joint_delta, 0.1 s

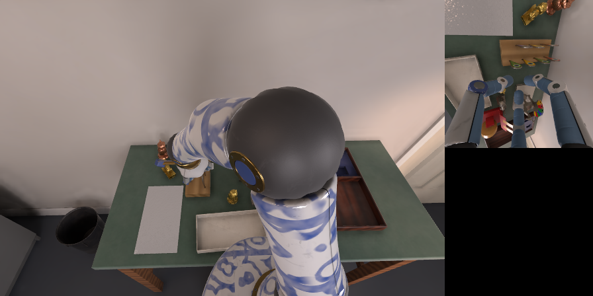R joints -52 16 -14 126 -30 23 95, 435 223 223, 40 -1 -91, 80 -49 36, 23, tips 0 -20 146, 17 9 146, -17 10 146. Torso joints 585. Base. Head -2 50. Camera 17 149 826, 64 -2 -76, -3 -100 0

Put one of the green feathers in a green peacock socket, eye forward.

R501553480505476439517501t500500500i500500500m500500500 B500500500
